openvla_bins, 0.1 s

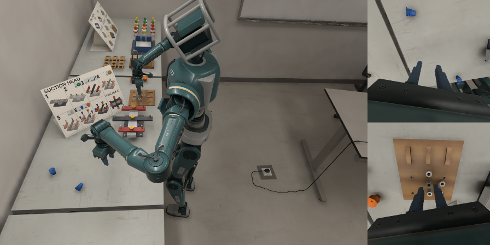R -310 -215 1644, -8 69 72, 32 70 -64, 25. L -345 169 1094, -7 69 72, 37 -65 66, 34. Base. Camera 1970, 7 -69 -72

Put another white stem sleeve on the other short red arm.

128 132 132 128 128 128 57 128 128 128 128 128 128 79 128 128 128
